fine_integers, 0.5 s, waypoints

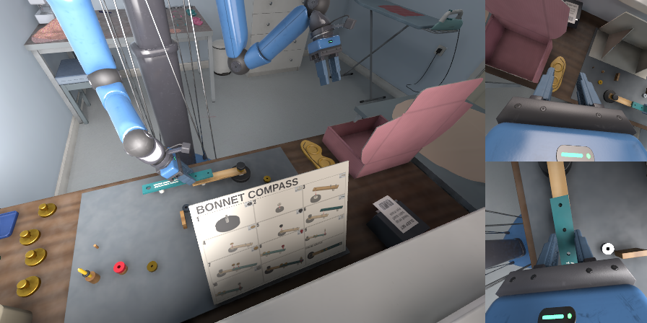R 376 -96 74, 11 48 -87, 98 -22 0, 33. L 444 408 346, 61 0 -79, 0 -100 0, 45. Base. Camera 855 -206 689, -54 38 -75, 53 85 4
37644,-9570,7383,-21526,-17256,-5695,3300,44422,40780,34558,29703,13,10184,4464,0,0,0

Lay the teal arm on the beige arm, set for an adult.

37657,-9549,6132,-21532,-17264,-5699,2312,44423,40783,34555,29702,13,10184,4464,-2,-4,-1
